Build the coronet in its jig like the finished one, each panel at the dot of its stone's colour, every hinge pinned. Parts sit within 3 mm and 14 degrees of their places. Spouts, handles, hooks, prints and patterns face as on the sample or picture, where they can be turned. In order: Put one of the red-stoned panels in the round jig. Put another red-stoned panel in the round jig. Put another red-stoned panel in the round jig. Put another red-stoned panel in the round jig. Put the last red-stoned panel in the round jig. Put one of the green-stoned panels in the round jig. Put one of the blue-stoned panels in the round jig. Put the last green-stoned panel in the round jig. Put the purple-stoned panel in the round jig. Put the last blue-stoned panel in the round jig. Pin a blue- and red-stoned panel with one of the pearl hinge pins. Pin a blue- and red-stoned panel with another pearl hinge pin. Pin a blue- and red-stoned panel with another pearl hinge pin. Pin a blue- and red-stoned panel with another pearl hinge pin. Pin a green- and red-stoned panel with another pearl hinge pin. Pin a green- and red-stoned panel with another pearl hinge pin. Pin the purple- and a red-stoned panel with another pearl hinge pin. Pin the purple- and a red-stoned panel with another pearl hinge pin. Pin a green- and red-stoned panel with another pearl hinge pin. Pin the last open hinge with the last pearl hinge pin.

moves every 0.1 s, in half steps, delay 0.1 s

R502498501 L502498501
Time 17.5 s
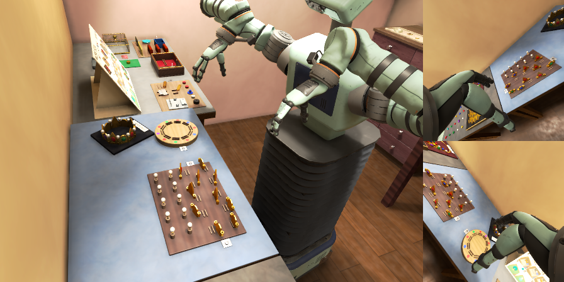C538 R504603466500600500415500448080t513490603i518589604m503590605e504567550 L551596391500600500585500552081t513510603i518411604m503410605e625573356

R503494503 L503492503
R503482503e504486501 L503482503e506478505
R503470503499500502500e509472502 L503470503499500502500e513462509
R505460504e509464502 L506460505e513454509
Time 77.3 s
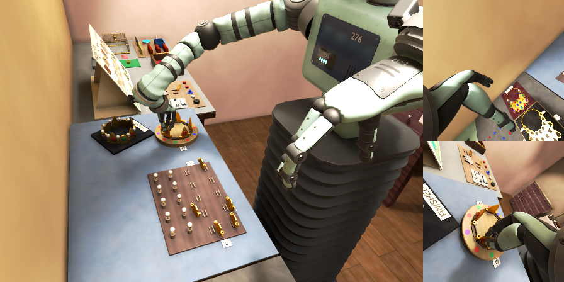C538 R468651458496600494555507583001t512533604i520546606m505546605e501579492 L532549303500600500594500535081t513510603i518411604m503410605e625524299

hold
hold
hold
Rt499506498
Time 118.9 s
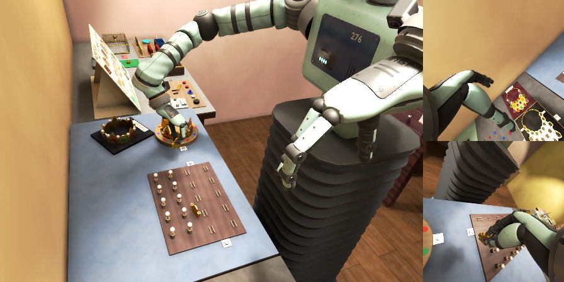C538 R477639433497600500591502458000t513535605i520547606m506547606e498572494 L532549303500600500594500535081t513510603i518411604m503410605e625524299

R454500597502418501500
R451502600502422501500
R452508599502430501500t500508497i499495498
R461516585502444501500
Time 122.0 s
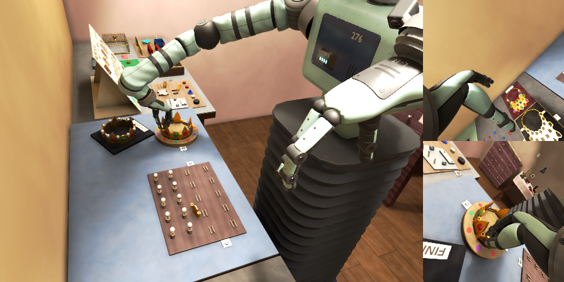C538 R463652464496600493594506534002t513532605i520547605m506547606e500578491 L532549303500600500594500535081t513510603i518411604m503410605e625524299

R502500501t500498500i500503500m500503500
Rt500498500i500503500m500503500
R502494501t500491499i500508500m500508500
R503488503t500490499i500508500
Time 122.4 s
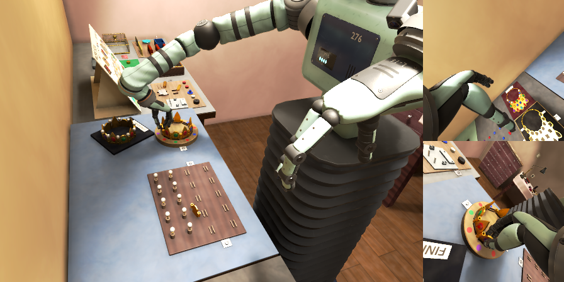C538 R463652464496600493594506534010t512529605i520551605m506551606e500578491 L532549303500600500594500535081t513510603i518411604m503410605e625524299

R503474503t500493499i500505500
R502462501i500502500
R503458500m500501499
R503462503
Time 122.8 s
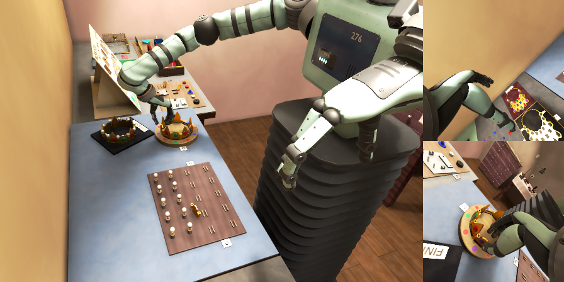C538 R463646464496600493594507534021t512522604i520556605m506556606e499574494 L532549303500600500594500535081t513510603i518411604m503410605e625524299

R502478501
R502492501
R502496501
hold
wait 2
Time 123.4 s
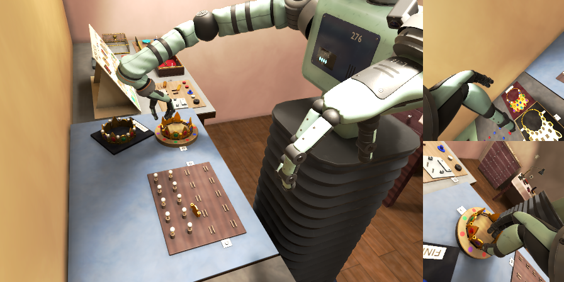C538 R463643464496600493594506534022t512522604i520556605m506557605e499572495 L532549303500600500594500535081t513510603i518411604m503410605e625524299

hold
R504480498t500502500i500497500m500498500
R505464491500504500500t500505500i500495500m500496500
R516462466500522500500m500496500
R528468437500542500500t501500500i500499500m499500500
